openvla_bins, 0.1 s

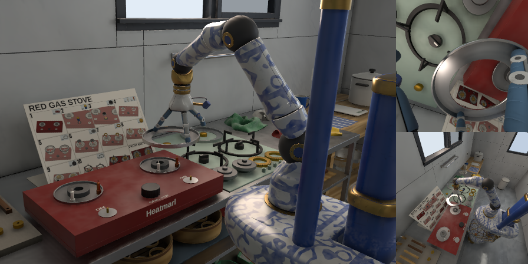R -60 7 1385, -3 95 31, -72 20 -67, 142, tips 0 -109 127, 87 47 138, -88 47 138. Base. Camera 576, 4 -95 -31

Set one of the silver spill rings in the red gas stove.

117 132 113 128 117 125 255 128 128 128 128 128 128 129 128 128 128 128 128
